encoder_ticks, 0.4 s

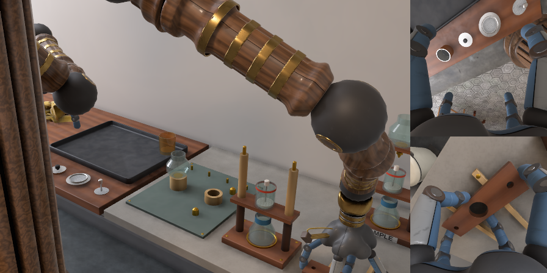R joints 100 67 -129 83 66 -51 16, 359 -684 789, 0 -1 -100, 96 -27 0, 52, tips 0 -36 177, 101 0 178, 0 36 177, -102 0 178. L joints -54 43 94 112 -44 -103 36, 560 332 995, 0 0 -100, 0 -100 0, 195, tips 0 110 179, 110 0 179, 0 -110 179, -110 0 179. Torso joints 565. Base. Camera -626 -664 1592, 86 31 -41, 35 -94 2
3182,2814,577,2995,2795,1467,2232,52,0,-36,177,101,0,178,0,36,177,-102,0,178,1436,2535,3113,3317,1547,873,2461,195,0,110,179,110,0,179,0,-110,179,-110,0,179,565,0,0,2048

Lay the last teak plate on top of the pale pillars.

3194,2840,580,3041,2795,1451,2251,37,0,-23,171,63,0,181,0,16,168,-64,0,181,1437,2535,3113,3317,1547,873,2460,195,0,110,179,110,0,179,0,-110,179,-110,0,179,565,0,0,2048
